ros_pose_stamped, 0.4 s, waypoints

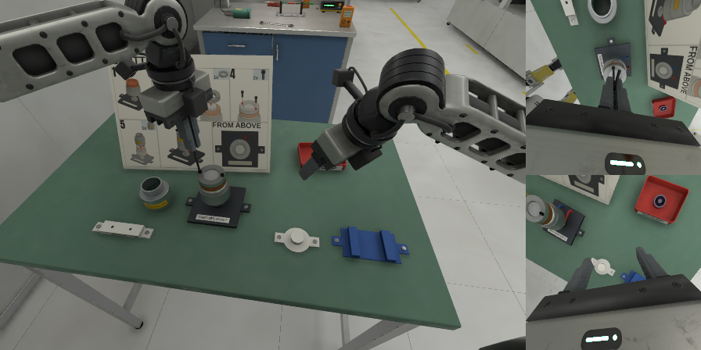R 412 -195 181, 40 15 -91, 37 -93 1, 78. L 501 42 201, 0 0 -100, 75 -66 0, 3. Base. Head -12 47. Camera 118 -17 498, 67 -14 -73, -21 -98 0
right_pose: {position: {x: 0.4124, y: -0.1946, z: 0.1814}, orientation: {x: -0.959, y: -0.184, z: -0.214, w: 0.037}}
right_gripper: {position: 0.0776}
left_pose: {position: {x: 0.5007, y: 0.0420, z: 0.2011}, orientation: {x: 0.911, y: 0.412, z: -0.003, w: 0.001}}
left_gripper: {position: 0.0034}
base: {forward: 0.0000, left: 0.0000, turn_left: 0.000}
head: {pan: -0.208, tilt: 0.820}

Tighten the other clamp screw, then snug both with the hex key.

left_pose: {position: {x: 0.5008, y: 0.0419, z: 0.1968}, orientation: {x: 0.739, y: 0.673, z: -0.003, w: 0.002}}
left_gripper: {position: 0.0000}
base: {forward: -0.0001, left: 0.0000, turn_left: 0.000}
